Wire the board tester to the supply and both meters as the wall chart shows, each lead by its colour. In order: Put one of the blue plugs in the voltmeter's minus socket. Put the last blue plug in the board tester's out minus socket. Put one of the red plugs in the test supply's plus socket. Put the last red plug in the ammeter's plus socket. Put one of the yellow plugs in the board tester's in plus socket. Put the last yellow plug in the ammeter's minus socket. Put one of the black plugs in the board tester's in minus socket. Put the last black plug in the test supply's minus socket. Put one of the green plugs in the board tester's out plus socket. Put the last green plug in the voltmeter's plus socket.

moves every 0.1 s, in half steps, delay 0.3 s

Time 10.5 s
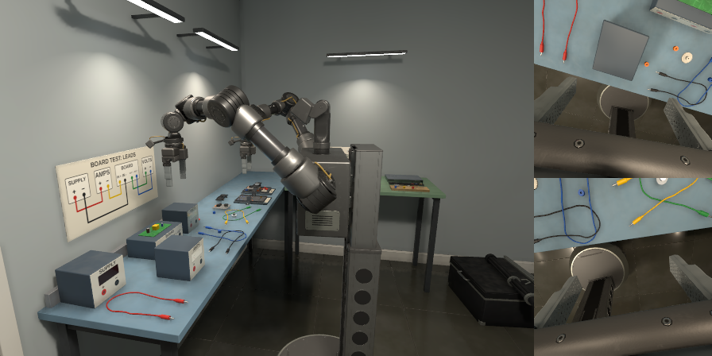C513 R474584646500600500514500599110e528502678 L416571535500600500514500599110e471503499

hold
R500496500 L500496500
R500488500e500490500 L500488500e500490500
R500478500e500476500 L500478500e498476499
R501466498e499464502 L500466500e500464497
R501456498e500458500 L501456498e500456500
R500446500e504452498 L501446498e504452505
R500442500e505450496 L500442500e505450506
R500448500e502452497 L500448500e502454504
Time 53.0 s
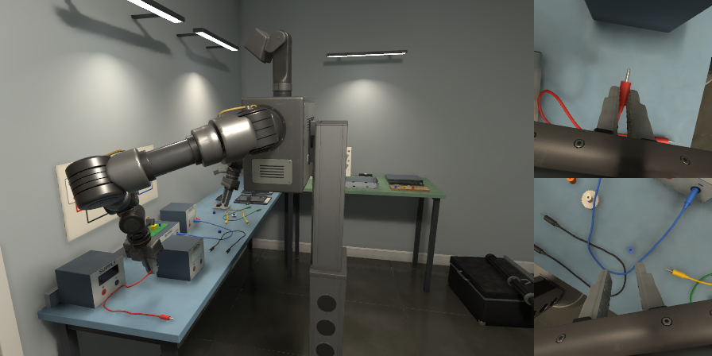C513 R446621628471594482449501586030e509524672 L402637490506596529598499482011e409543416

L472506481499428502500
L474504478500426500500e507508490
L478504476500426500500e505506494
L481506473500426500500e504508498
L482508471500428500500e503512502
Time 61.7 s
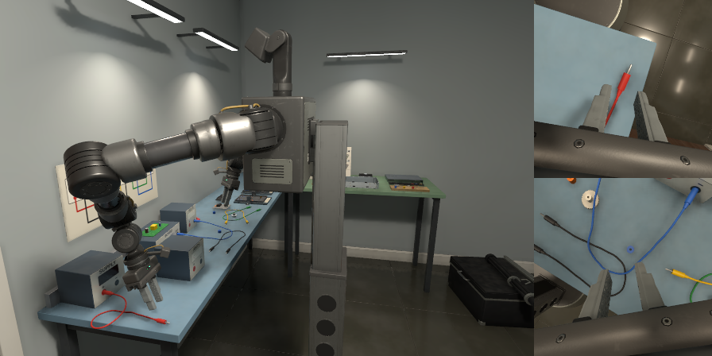C513 R446621628471594482449501586030e509524672 L418645456531595494480500402030e406536418

hold
L500516500500502500500
L500534500500506503497e505528504
L502544501500506503500
L502544501502506504500
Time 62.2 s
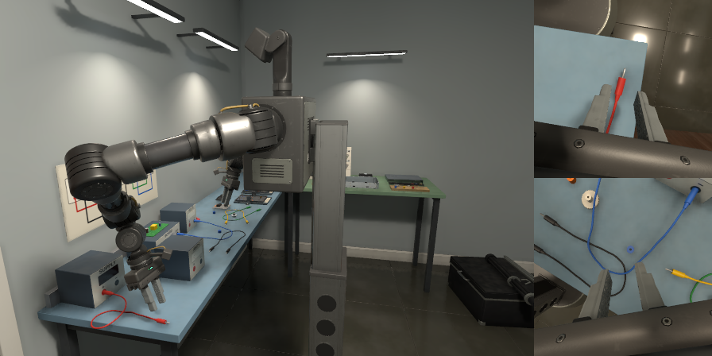C513 R446621628471594482449501586030e509524672 L419646455530595490469500405030e406537419

L503540500
L504534498
L504524498
L501516498
L500508500
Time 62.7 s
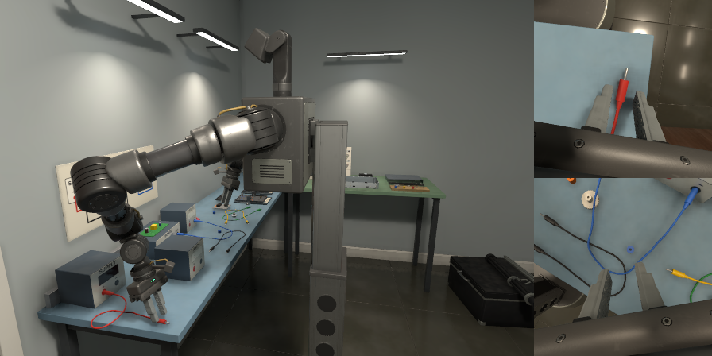C513 R446621628471594482449501586030e509524672 L420655455528596490465500406027e407544421

L500504500
hold
L500500500500500500473
hold
hold
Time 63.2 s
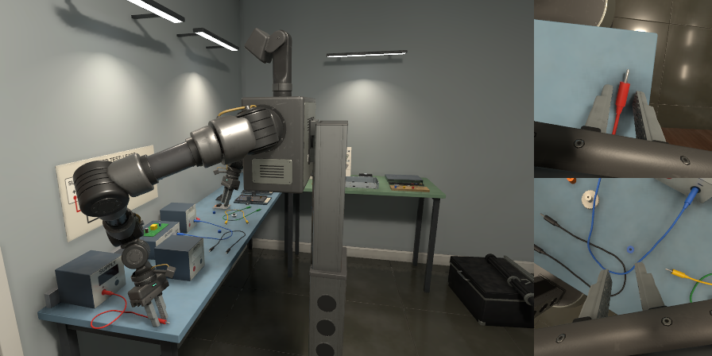C513 R446621628471594482449501586030e509524672 L420658455528596490465500406027e407547422

hold
hold
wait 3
R491498473499498502497 L502470501
R478496443498494503500 L503438502498496499500
R466494410498492506500 L510414513499476494500
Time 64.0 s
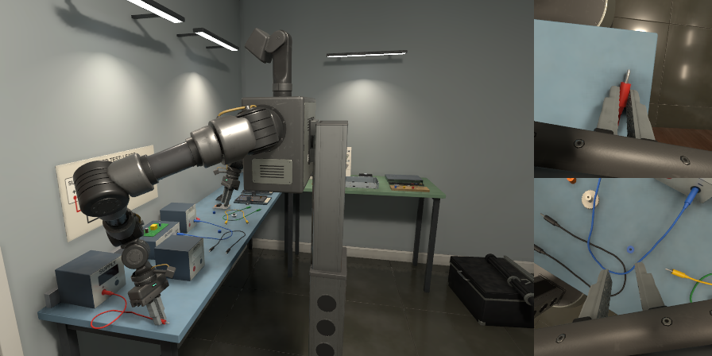C513 R446621628471594482449501586030e509524672 L420658455528596490465500406011e407547422

R460492391498490506493e407508476 L522412524499456489500
R457492379495490506500e396512465 L529434535498440486500
R457492376495490506496e392512460 L531462542498432483500
R454492373495490506500e386516448 L535484547502428481500
R455492375495490506496e388516439 L533492546503428482500
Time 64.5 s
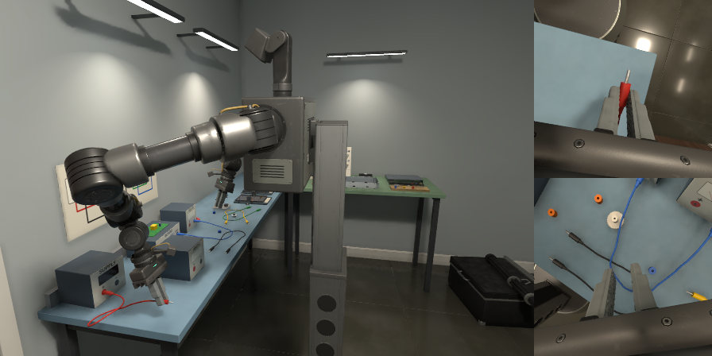C513 R439620610469593479444500583020e497526669 L423642459533594495484500401011e407539416

R455490372495490506500e390516430 L532496547507428485500
R457490373495488506497e397514423 L530496546508428486500
R455490375495488506500e402512417 L530498546508428486500
R455490375494490508500e410512410 L527496546510426487500
R457492376494490508500e418512406 L525496547513426490500
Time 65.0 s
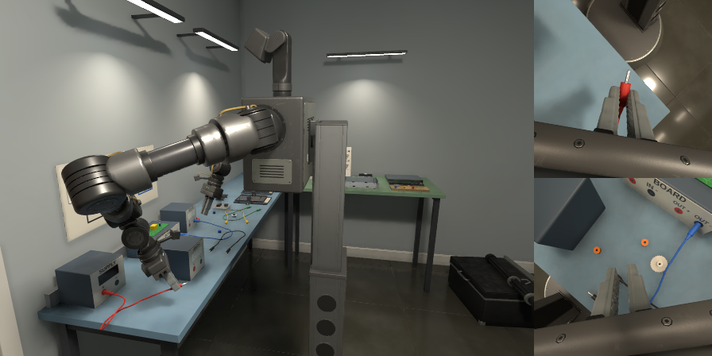C513 R427618575466590471436501577008e464530651 L432638471541588524549500413011e414542405

R457494379495490506492 L522496547515428491500
R461498387495490506500 L522496547513428493500
R467508399496492505500 L520498546512428494500
R473526424496494505500e470532437 L522498547508426499500e548540474
R482538448498496503500e484536455 L519498547504428501500e539548489
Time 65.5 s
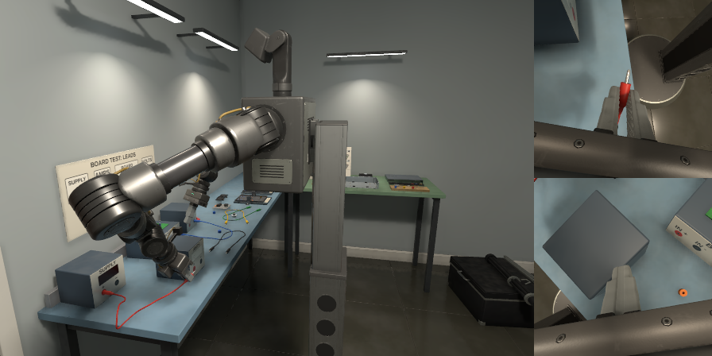C513 R417617547465587465430500571000e447532633 L437637482527582551588500453011e424548394

R491536475e496530479 L516500538499440502500e528548504
R497524490499498502500 L511502529497454500500e520544510
R498510499 L506500515497474500500e511526509
L504500505e505512504
Le500502500
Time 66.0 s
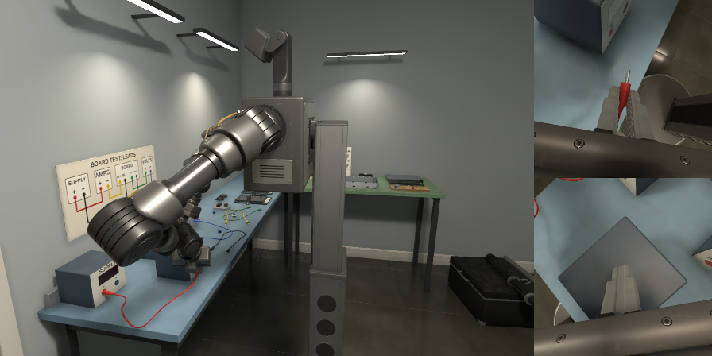C513 R412623532464585462427500569000e440540618 L441637492495579561600500508011e434559390

R500500500
hold
Le492494504
L502500501e480486510
Le472480514
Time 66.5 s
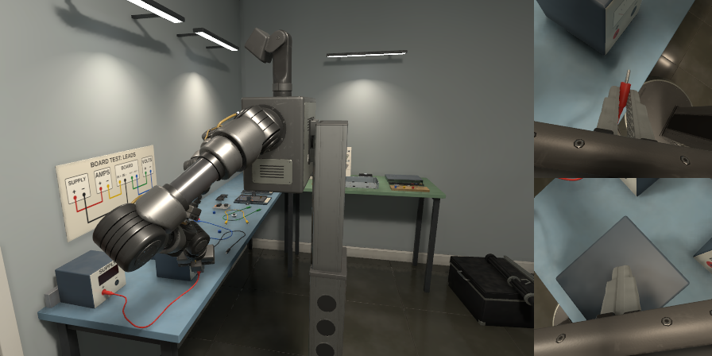C513 R412624532464585462427500568000e440541618 L442637494491580560599500516011e435562391

Le465476519
Le463474522
Le464474523
R500502500 L500500503500496500500e469482524
R500508500 L504500511497484500500e484508523
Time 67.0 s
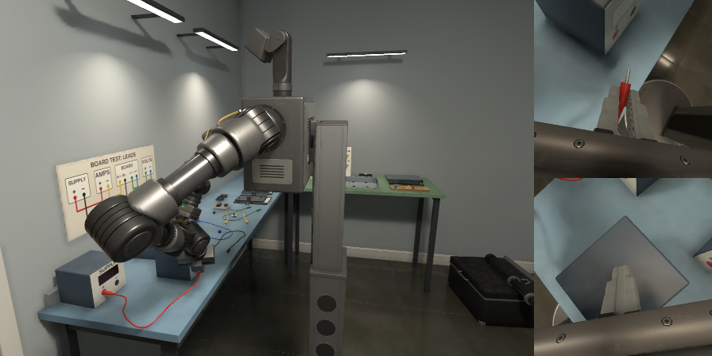C513 R412624532464585462427500568000e440541618 L442637494491580560599500516011e428558394

R501514498 L510502520496468499500e500540530
R501514498 L517502533490448497500e507572550
R500514500 L519504535486440495500e510586569
L516502528489454494500e509568560
R502506501 L511502516492472497500e504538541
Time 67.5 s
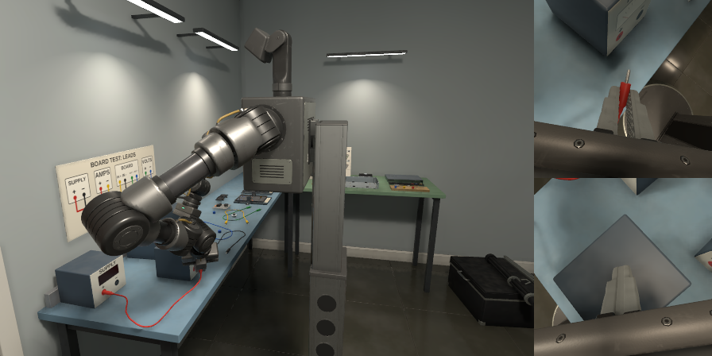C513 R412626532464585462427500568000e440543618 L443638497480582554594500535011e425562402

L506500512495482496500e488514539
R501504498 L507500510495484496500e475500549
L517500521499484494500e441482596
R500504500 L515502517498486496500e414452651
R499506502 L500502507494484501500e437466641
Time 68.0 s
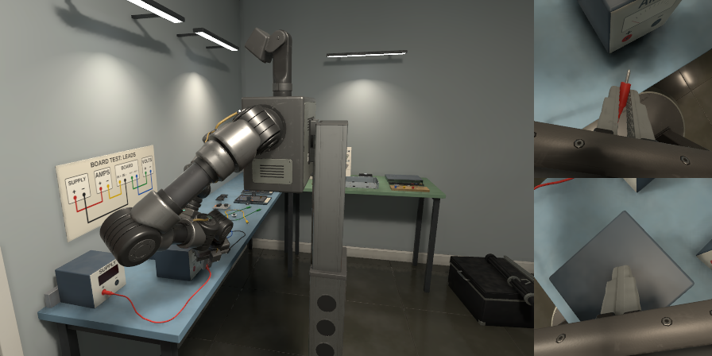C513 R412628532464585462427499568000e441544618 L446638502470586541581500559011e424572415

L492500501492484501500e494516574
R499510502 L505504506492474494500
R500512500 L517510521490456487500e561590522
R500514500 L516514538489440484500e572594531
R500516500 L514520544488438483500e579592535
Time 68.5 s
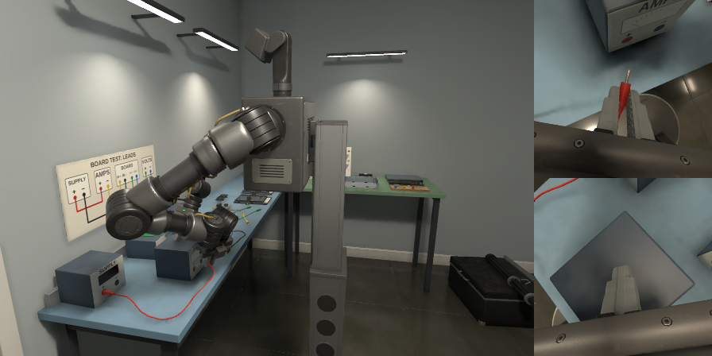C513 R412628532464584461427500568000e441544618 L448638505467588534573500569011e413567437

L502528540489446484500
L492540534494456485500
L484544528497468490500
L479542517501482496500
L481530508500492500500
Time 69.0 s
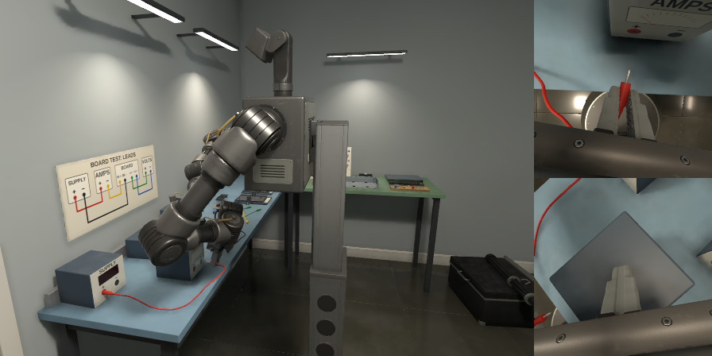C513 R412628532463584461427499568000e441544618 L450644514470595509531500595011e434592446

L488516503
hold
hold
hold
hold
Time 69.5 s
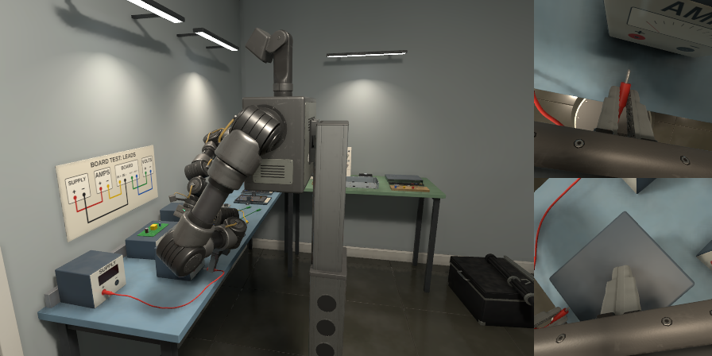C513 R412628532463584461427499568000e441544618 L448650517471595506523500597011e442598446

hold
L496500499
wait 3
L492502501
L485504503
R500518500 L478504506
L475504506
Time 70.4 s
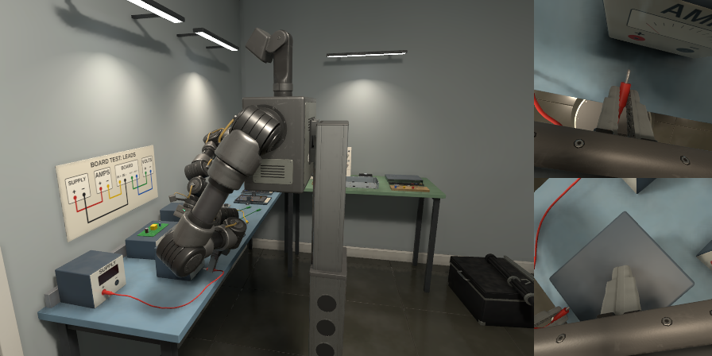C513 R412628532463584461427499568000e441544618 L447650517471595507523500597011e442598446

L475504506
R500520500 L475504506501502498500
L476502504
L478502503500500500500
R500522500 L479500504
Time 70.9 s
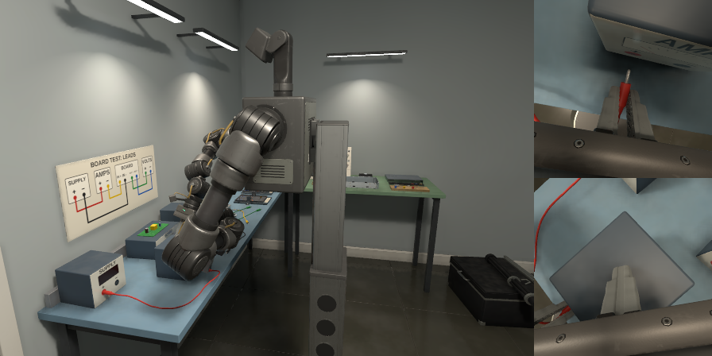C513 R412628532463584461427499568000e441544618 L442651518471596507523500597011e447601445

L479500504
L482502504
R500524500 L486502502
L489500501
hold
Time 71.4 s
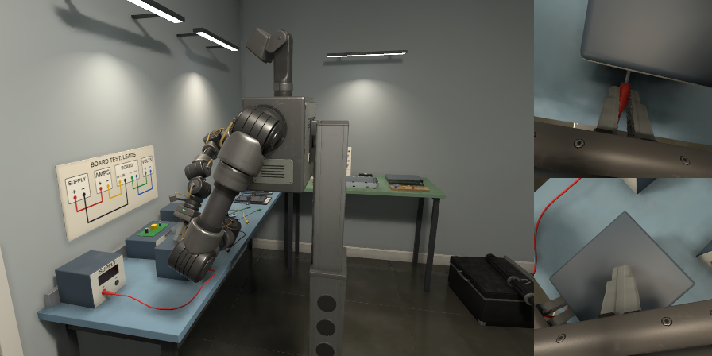C513 R412628532463584461427499568000e441544618 L438651519472596507523500597011e449602446

hold
L486500502
L480500503
L476500504
L475500506
L472498506
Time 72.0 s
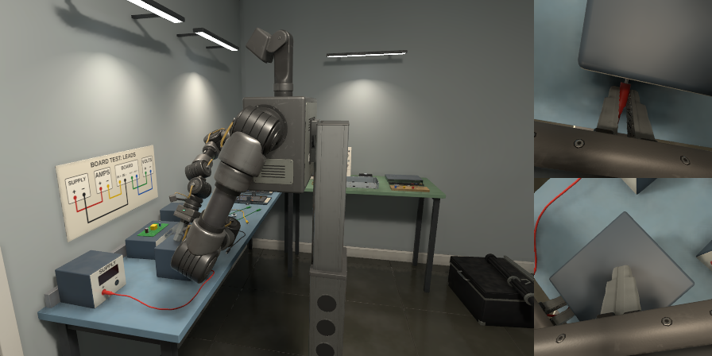C513 R412628532462584461427499568000e441544618 L437651519472596507523500597011e451603446

L470498507
L470500507
L472498506
L471498505
hold
